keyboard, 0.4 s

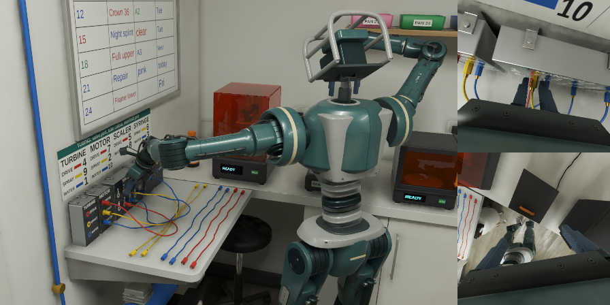R 461 346 1759, 0 100 0, 91 0 42, 110. L -354 672 1511, -49 86 15, 29 0 96, 22. Base. Camera 773, 1 33 95, 100 -2 0

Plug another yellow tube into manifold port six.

L> d29 r28 s23 q8
